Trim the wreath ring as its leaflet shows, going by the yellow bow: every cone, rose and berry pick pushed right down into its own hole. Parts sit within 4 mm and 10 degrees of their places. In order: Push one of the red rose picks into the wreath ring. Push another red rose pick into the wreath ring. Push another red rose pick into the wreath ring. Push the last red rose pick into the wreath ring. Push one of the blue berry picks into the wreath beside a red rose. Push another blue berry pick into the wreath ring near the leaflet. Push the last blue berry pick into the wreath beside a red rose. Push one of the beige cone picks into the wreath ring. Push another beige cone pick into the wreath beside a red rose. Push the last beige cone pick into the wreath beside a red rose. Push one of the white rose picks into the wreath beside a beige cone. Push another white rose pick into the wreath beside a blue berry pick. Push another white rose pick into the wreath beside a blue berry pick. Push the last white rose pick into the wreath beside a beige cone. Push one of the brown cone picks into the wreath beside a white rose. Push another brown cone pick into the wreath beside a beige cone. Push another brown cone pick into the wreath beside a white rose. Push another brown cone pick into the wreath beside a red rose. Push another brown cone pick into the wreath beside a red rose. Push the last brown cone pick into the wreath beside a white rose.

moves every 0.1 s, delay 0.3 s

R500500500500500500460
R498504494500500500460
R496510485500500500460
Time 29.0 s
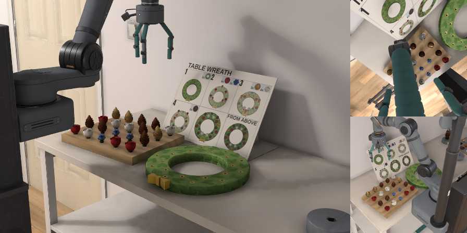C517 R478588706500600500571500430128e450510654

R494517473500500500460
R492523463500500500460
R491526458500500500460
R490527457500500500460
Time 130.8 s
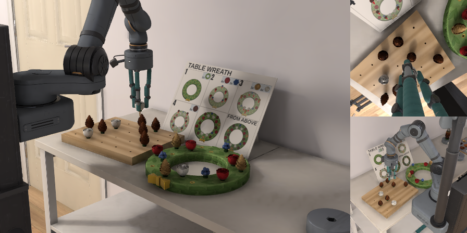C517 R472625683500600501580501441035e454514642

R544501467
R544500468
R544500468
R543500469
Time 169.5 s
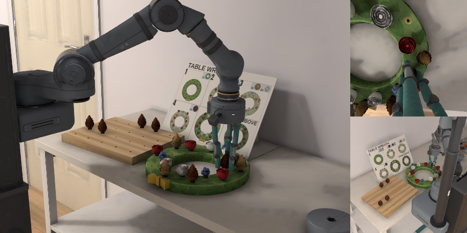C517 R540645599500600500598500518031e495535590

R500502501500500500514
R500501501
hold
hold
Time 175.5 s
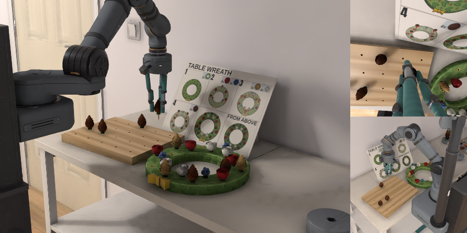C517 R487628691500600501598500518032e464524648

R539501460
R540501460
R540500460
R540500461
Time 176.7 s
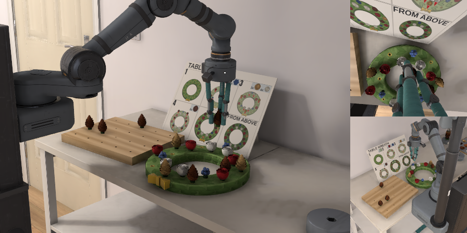C517 R539625640499600501598501518031e489528617

R521506479
R511504490
hold
hold
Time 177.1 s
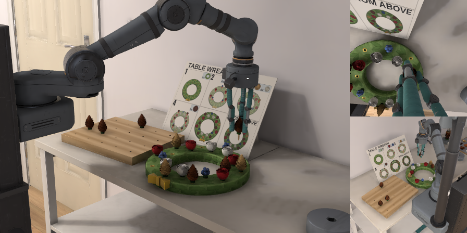C517 R554626626499600501598501518031e499536610

R500500500
R500502500
R500513500
R499524500
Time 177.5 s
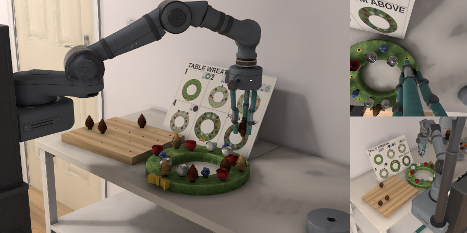C517 R555627625500600500598500518031e500538609

R500531501
R500532501
R500528500
R500521500
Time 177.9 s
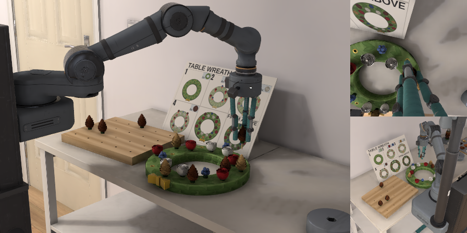C517 R555634624500600500598500518031e501541610

R500517500
R500515500
R500509500
hold
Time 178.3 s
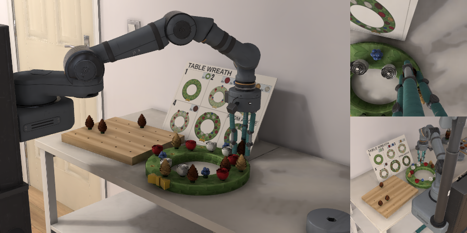C517 R555645625500600500598500518031e504547610

R500503501
hold
R500503501500500500514
R500502501
hold
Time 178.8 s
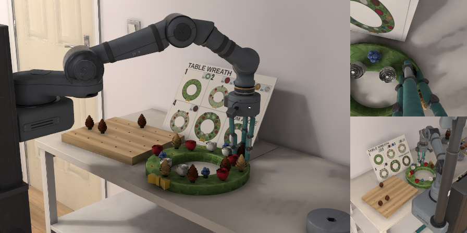C517 R555648624500600500598500518031e504548610

R501499500
hold
hold
hold
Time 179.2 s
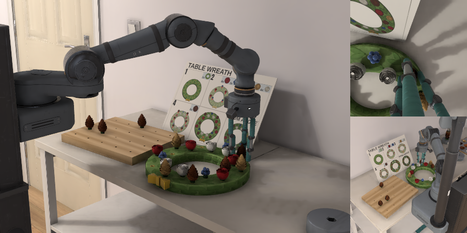C517 R555649625500600500598500518042e504548610

hold
hold
R500487500
R499474501
R493463507e489478500
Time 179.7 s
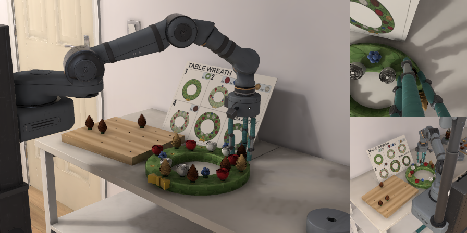C517 R555648625500600500598500518046e504548610

R484460515e484474503
R473470525500503501500e480472510
R464486534500506501500
R460496540500509501500
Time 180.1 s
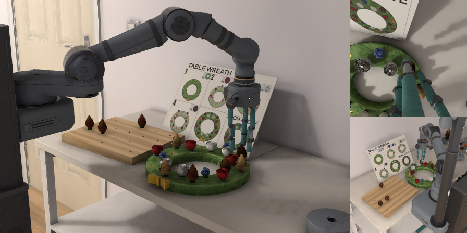C517 R554638626501600500598499518046e502542610

R460499540500511501500
R460500539500512501500
R460500539500512501500
R460500539500512501500
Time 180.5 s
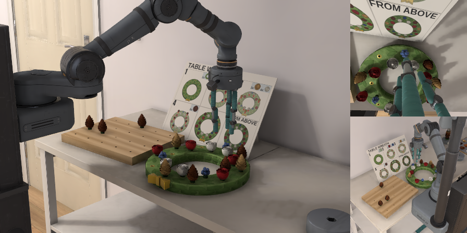C517 R540630639501600500600499510046e492531616

R460500539500511501500
R460500539500511501500
R460500539500512500500e479497521
R460500539500512500500
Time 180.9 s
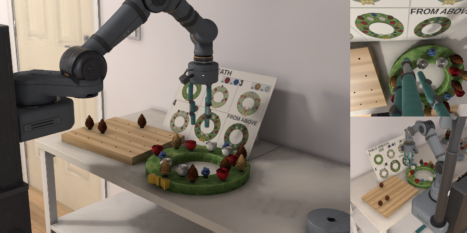C517 R523630656500600500600500492046e482525625

R460499539501512501500
R460500540501512501500
R460500540500512500500
R460500539500512500500
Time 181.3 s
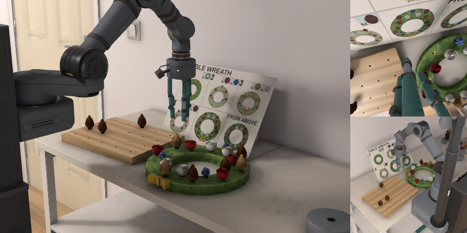C517 R505630673501600500597499474046e473523635

R460500539501512501500
R461502538501512501500
R463505536500511500500
R472511528500510500500
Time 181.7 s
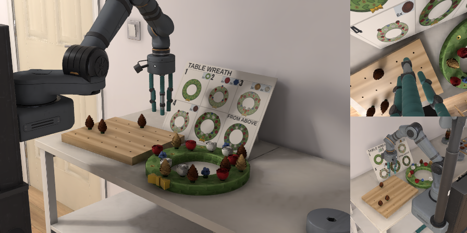C517 R489630688501600500591499459046e464523647

R482514517501508500500
R493509507
R498503502
R500500500
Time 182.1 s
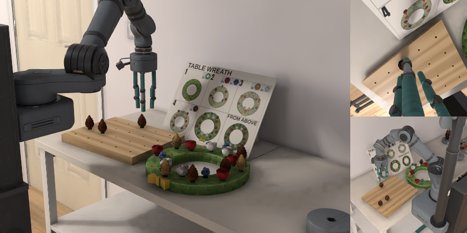C517 R471632704500600499582499442046e456525658

hold
R501501500
R501508499
R501517499
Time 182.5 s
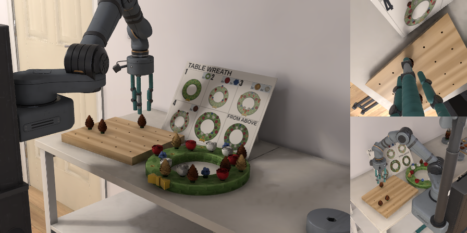C517 R469635706500600500580500439046e455527660

R500523499
R500523500500500500500
R500520500
R500516501500500500481
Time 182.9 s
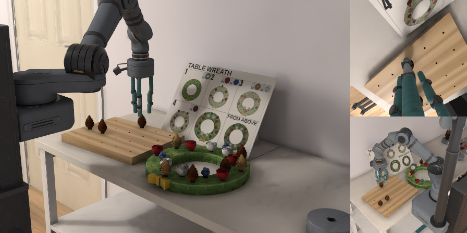C517 R470638706500600500580500439046e456529661

R500509500
R500503500
R500501499
hold
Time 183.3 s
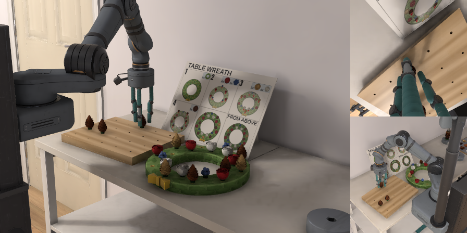C517 R470647706500600500580500439046e457534664

hold
R500490500500500500494e499498494
R500479500e498491491
R502465498
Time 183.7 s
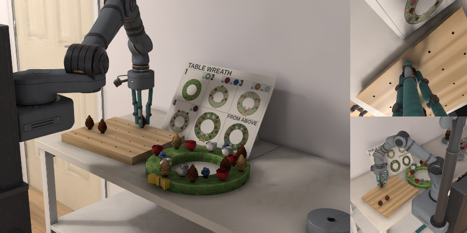C517 R470648706500600500580500439031e457534665

R505458495
R514460486
R525467476
R535479467
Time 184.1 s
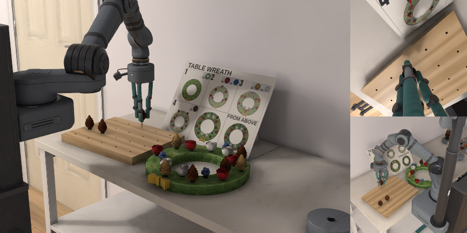C517 R470639706500600501580500439031e456530661

R539492462
R540499462
R540500462
R540500461
